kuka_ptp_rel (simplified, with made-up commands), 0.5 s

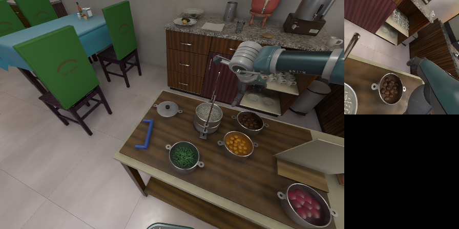R joints 117 38 -125 95 -106 81 -87, 602 -233 203, -13 -11 -99, 76 -65 -3, 96, tips 15 -32 110, 21 126 110, 4 126 111, -12 127 109, -30 122 87. Torso joints 663. Base. Head 7 49. Camera 132 5 601, 65 8 -75, 12 -99 0

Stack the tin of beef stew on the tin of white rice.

PTP_REL {A1 -9.58, A2 14.96, A3 2.35, A4 2.00, A5 -15.07, A6 -18.19, A7 -18.88}
